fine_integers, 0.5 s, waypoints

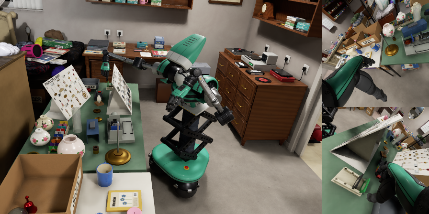R 387 -689 848, 0 0 -100, 52 85 0, 42, tips 14 8 124, 15 85 126, 7 44 74, -10 40 66, -21 39 60. L 483 324 1048, 1 0 -100, -100 -1 -1, 96, tips 15 12 123, 21 -106 124, 4 -106 125, -13 -107 122, -28 -104 102. Base. Camera 1378 1238 1701, -58 -67 -46, -78 62 8
38700,-68915,84795,8560,30208,-11,4200,1444,759,12448,1477,8541,12573,656,4378,7439,-971,4036,6596,-2137,3874,5955,48295,32405,104817,-22284,22112,-102,9600,1505,1198,12309,2111,-10565,12424,399,-10619,12530,-1255,-10691,12154,-2815,-10437,10222,0,0,0

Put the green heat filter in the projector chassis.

38329,-68639,80080,8354,29466,-345,4226,1454,737,12449,1479,8556,12573,657,4379,7448,-976,4041,6517,-2116,3875,5967,48311,32402,104805,-22286,22117,-100,9600,1503,1198,12309,2112,-10565,12424,399,-10618,12530,-1257,-10691,12154,-2817,-10436,10223,0,-1,0
